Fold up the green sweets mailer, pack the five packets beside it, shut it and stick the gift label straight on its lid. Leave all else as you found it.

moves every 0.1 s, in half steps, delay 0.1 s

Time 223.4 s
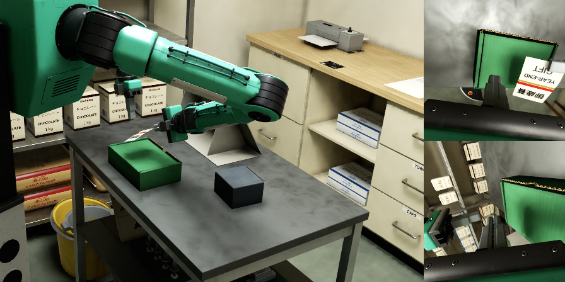C525 R466694685442545567526589463000e537623578 L443694700514597479555474420000e364589745

R490490495521498492500 L497500499500500500538
R484484491542496482500e471572436
R481482484553494477500e458588420
R482480488553494477500e449590423
R482486488553492475500e440592427
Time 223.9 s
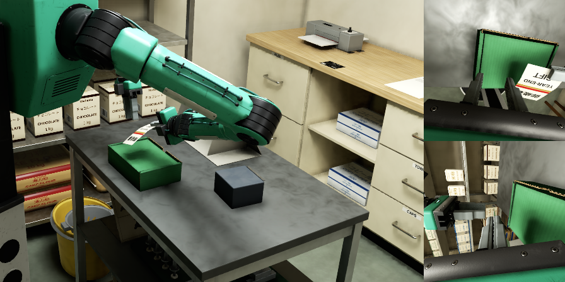C525 R463691683443532576538592489000e533634568 L443694700514597479555474420038e364589745

R482492488554490473500e435588437
R482496486556486472500e434578451
R480498486555484470500
R480504486546488469500
R480512488532494471500
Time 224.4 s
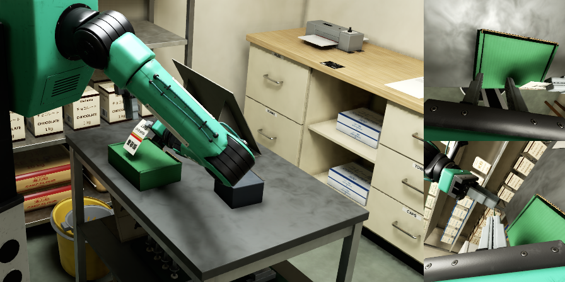C525 R459690680439510579558573536000e517653553 L443694700514597479555474420038e364589745

R484516491521498472500
R490516495520500473500
R498518501520500473500
R508518505520500473500
R512518508519500471500
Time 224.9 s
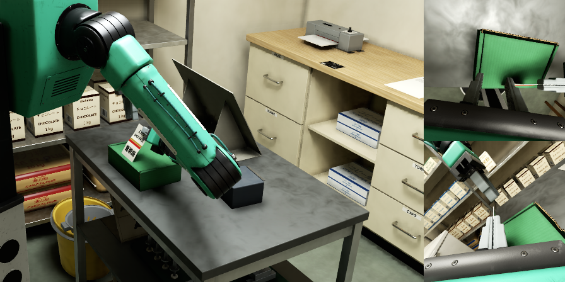C525 R457695679440509579573548549000e510660549 L443694700514597479555474420038e365589745

R513518510520502469500
R509520507522502468500 L487508488508500503500
R507522506522500468500 L470522471520500512500e539492489
R505522502522500468500e479520502 L462530457527500520500e556510483
R503520501522500468500 L469530452529500521500e572518474
